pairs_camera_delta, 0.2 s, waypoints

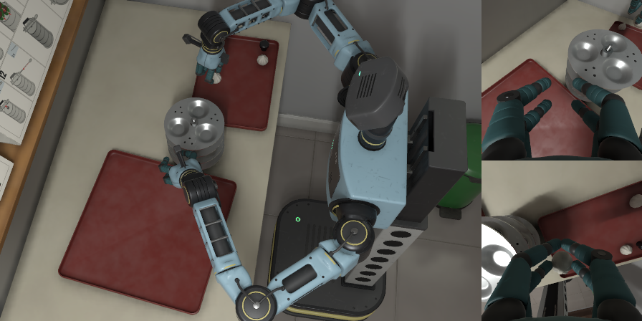R -94 -264 1739, -10 40 91, 45 -80 40, 0, tips 19 -7 130, 19 6 130, -19 22 131, -19 -22 131. L -176 6 1593, -35 -31 89, 89 -39 21, 28, tips 19 22 131, 19 -22 131, -19 -23 131, -19 23 131. Base. Camera 2390, 3 -44 -90

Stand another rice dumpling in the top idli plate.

R: position x=-31 y=+51 z=-56 rotation rx=-0.6 ry=+9.6 rz=+19.6 thumb thumb_x=+0 thumb_y=+2 thumb_z=+0 index index_x=+0 index_y=-3 index_z=-1 middle middle_x=+0 middle_y=-5 middle_z=-1 ring ring_x=+0 ring_y=+5 ring_z=-1 | L: position x=+0 y=+0 z=+0 grip=-1 thumb thumb_x=+0 thumb_y=+0 thumb_z=+0 index index_x=+0 index_y=+0 index_z=+0 middle middle_x=+0 middle_y=+0 middle_z=+0 ring ring_x=+0 ring_y=+0 ring_z=+0 | base forward=+0 left=+0 turn_left=+0.0
